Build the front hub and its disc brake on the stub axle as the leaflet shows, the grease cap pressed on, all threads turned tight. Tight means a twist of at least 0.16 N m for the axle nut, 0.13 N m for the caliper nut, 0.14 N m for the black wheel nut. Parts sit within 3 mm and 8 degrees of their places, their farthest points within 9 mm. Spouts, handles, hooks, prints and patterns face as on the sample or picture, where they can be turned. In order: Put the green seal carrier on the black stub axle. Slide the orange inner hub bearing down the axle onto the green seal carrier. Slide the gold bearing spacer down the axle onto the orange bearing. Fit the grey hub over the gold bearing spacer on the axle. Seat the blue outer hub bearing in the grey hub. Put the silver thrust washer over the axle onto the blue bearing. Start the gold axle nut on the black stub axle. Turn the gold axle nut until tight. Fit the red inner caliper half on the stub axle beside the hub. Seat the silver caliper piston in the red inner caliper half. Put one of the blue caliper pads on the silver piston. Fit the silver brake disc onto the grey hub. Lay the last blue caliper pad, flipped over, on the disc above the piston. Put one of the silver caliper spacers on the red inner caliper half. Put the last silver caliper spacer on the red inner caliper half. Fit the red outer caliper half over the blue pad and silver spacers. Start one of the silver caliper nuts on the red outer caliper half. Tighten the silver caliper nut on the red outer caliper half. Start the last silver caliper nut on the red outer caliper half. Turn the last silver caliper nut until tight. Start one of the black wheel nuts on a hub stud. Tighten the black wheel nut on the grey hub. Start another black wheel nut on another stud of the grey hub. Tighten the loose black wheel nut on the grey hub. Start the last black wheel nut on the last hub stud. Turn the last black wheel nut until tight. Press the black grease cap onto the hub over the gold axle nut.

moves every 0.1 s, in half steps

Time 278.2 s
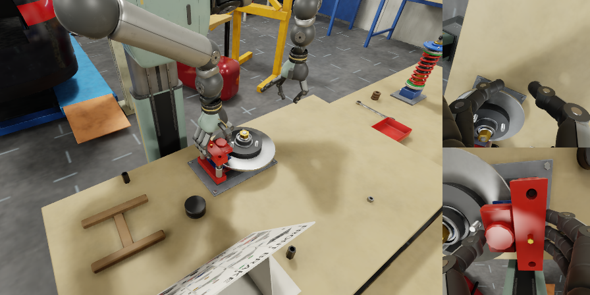C543 R492646412508600504418509443072t500453645i523542647m500542647r477542647e437532372 L559630463500600500585500448031t500525645i523398629m500477647r477397629e578538530

R498526502e510520500
R498524502e508520500
R496520502e506516500
hold
R498502502
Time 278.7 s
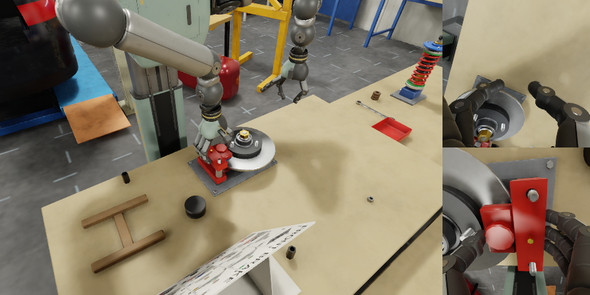C543 R492651412508600504418509443072t500453645i523542647m500542647r477542647e438536372 L559630463500600500585500448031t500525645i523398629m500477647r477397629e578538530

L498498500
hold
R498506502t500526497i500485498m500484498r500484498
R498504502t500509500i500495500m500494500r500495500
R496502502t500499500i500500501m500501500r500501500
Ri500501500
hold
Rt500499500i500501500m500501500r500501500
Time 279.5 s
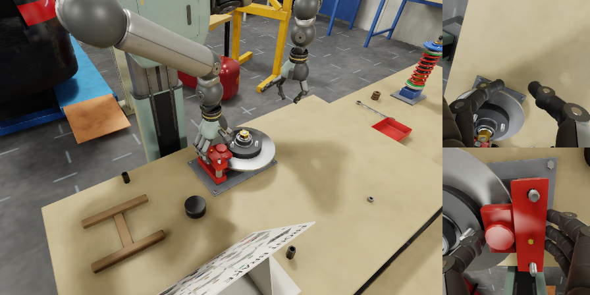C543 R492652412508600504418509443077t500450644i523545647m500544647r477544647e438536372 L560630463500600500585500448031t500525645i523398629m500477647r477397629e578538530

R496500500t500498500i500502500m500502500r500503500
Rt500494500i500507500m500508500r500508500
Rt500493500i500508500m500508500r500508500
Ri500505500m500505500r500505500
R498496500t500499501
R498488500t500501501
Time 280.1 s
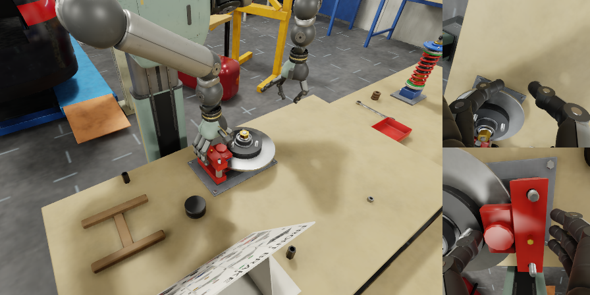C543 R492652412508600504418509443090t500444645i523552647m500552647r477552647e438536372 L560630463500600500585500448031t500525645i523398629m500477647r477397629e578538530

R494476500t500502500
R482466492500502500500
R464464481500506500500
R439478467500508500500
R419494456500510500500
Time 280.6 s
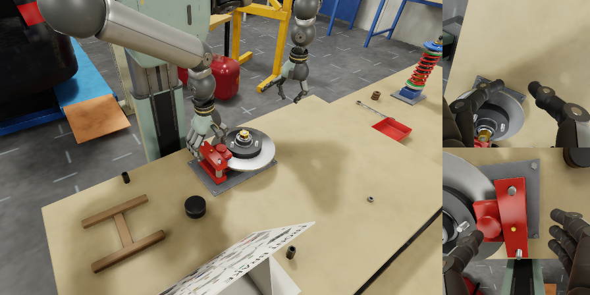C543 R485645408508600503416509446088t500446645i523552647m500552647r477552647e429531369 L560630463500600500585500448031t500525645i523398629m500477647r477397629e578538530

R409504448500512500500e409498470
R407506448500512500500
R417512456502510500500e399526474
R435520466500508500500e415540478
R459526479e454538487
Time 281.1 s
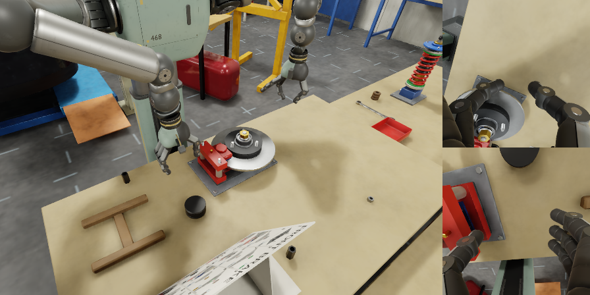C543 R463648395509600503411510455088t500447645i523552647m500552647r477552647e403535362 L559630463500600500585500448031t500525645i523398629m500477647r477397629e578538530

R482522492500502502500e484530492
R494514498
R498504500
hold
hold
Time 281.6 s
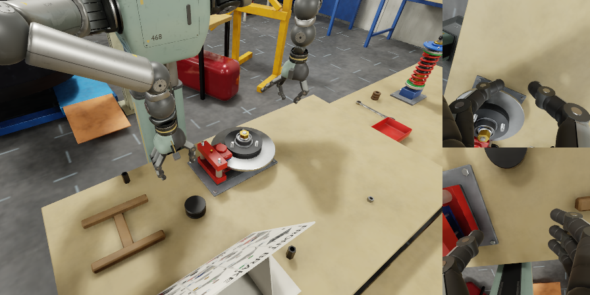C543 R461651394508600503411509455088t500447645i523552647m500552647r477552647e400540361 L560630463500600500585500448031t500525645i523398629m500477647r477397629e578538530

Ri500501500
Rt500496501i500508500m500504501r500508500
Rt500489502i500520498m500511501r500520498
Rt500486502i500540488m500517501r500538491
Rt500484500i500539485m500517499r500538486
Rt500488499
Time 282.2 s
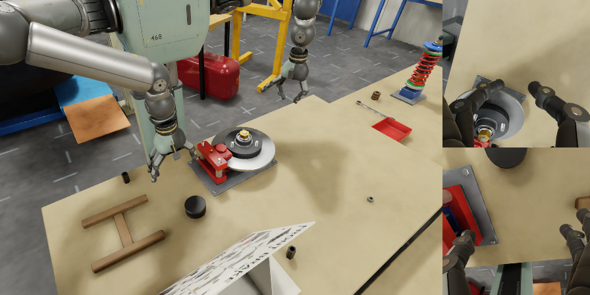C543 R461651394508600503411509455119t500433647i523588639m500569648r477587640e401539361 L559630463500600500585500448031t500525645i523398629m500477647r477397629e578538530

Rt500492498i500511493m500505499r500512491
Ri500506495r500508494
hold
hold
B506497503
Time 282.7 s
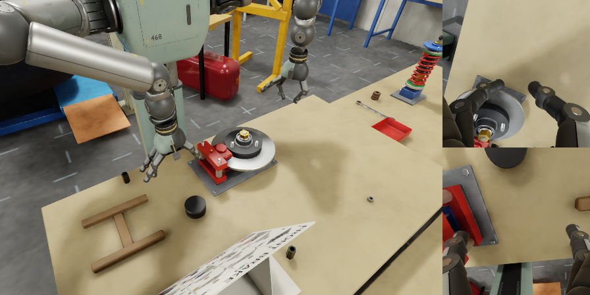C543 R461651394508600503411509455126t500425645i523602630m500574647r477602629e401539361 L559630463500600500585500448031t500525645i523398629m500477647r477397629e578538530

Rt500499500 B516493507
B527487511
B536483515
B544479518
B549477520
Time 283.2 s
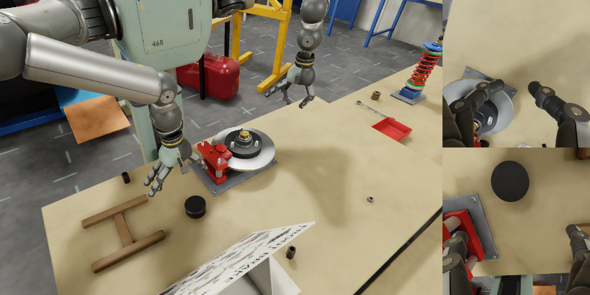C543 R468651378508600503413509451126t500424645i523602629m500574647r477602630e409540343 L563630452500600500587500452031t500525645i523398629m500477647r477397629e579538519

B552476522
B553476523
B550477521
B544479519
B537483516
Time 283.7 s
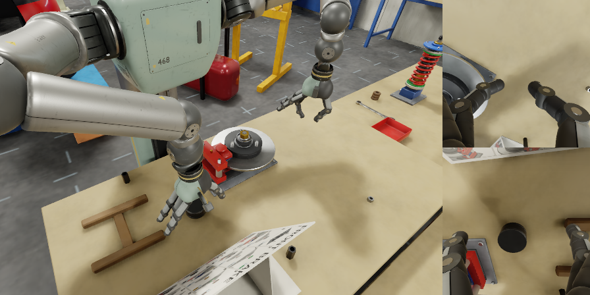C543 R483651351508600504417509445126t500424645i523602629m500574647r477602630e427539311 L572630432500600500591500459031t500525645i523398629m500477647r477397629e582538501

B528487512
B518491507
hold
hold
hold
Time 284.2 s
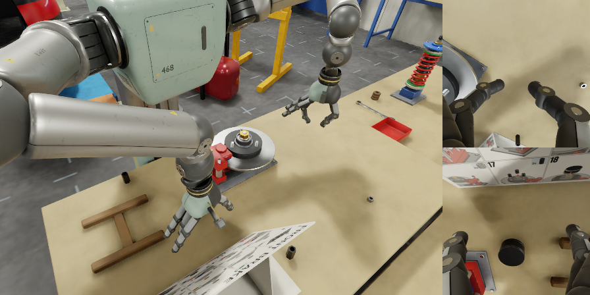C543 R487651344508600504419509443126t500424645i523602629m500574647r477602630e433539302 L574630426500600500592500461031t500525645i523398629m500477647r477397629e583538496

hold
hold
hold
hold
hold
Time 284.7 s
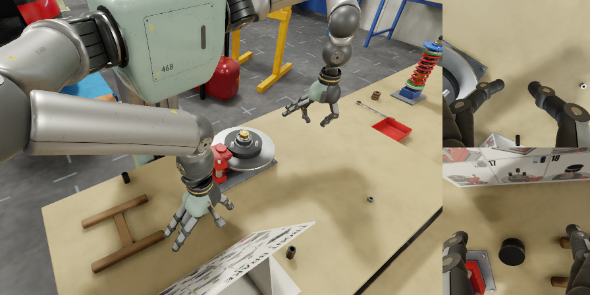C543 R487651344508600504419509443126t500424645i523602629m500574647r477602630e433539302 L575630426500600500592500461031t500525645i523398629m500477647r477397629e583538495

hold
hold
R490502492500502500500t500502500m500498500
R478504483500504500500t500505500m500495500
R459508469498506500500t500508500m500492500e444524487
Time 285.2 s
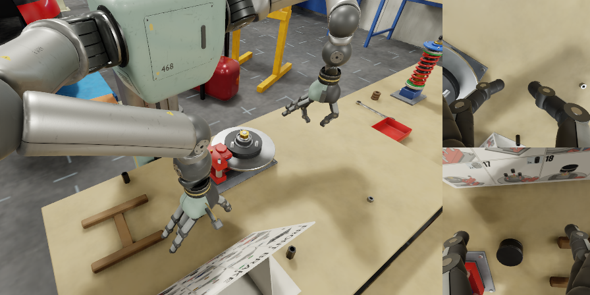C543 R485652342508600504418509444126t500427645i523602629m500571647r477602630e430540302 L575630427500600500592500461031t500525645i523398629m500477647r477397629e583538496

R443510455496510500500t500510500m500490500e418536486
R427514444496512502500t500511500m500490500e400540490
R416516434496514502500t500509500m500490500e386532499
R412518430494516502500t500507500m500489500e382538509
R412520428494516502500t500506500m500489500e380538519
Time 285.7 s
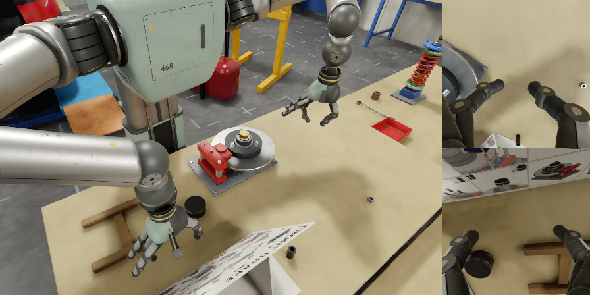C543 R466656326507600499412506454098t500440646i523602629m500556647r477602630e401550301 L574630427500600500592500461031t500525645i523398629m500477647r477397629e583538496

R414520430494514502500t500506500m500489500e395526525
R416516430494516502500t500507499m500489500
R414518430494516502500t500508499m500489500e409520536 Le502494492
R414518432496514502500t500508500m500488500e417522542
R424514438496514502500t500508500m500488500
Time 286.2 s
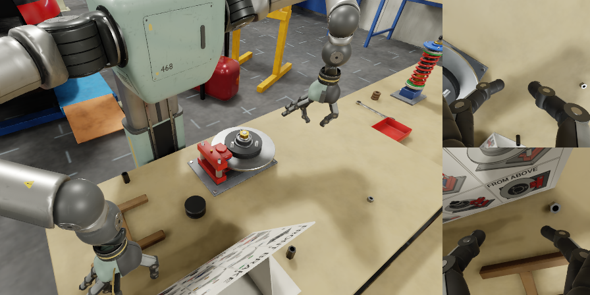C543 R443661306504600494406502466071t500450645i523602629m500539647r477602630e374556310 L574630427500600500592500461031t500525645i523398629m500477647r477397629e583538495

R437512449496512502500t500509500m500488500
R457508465496508502500t500509500m500488500
R473506479t500509500m500494500
R490502492498502502500t500509500m500494500
Rt500510500
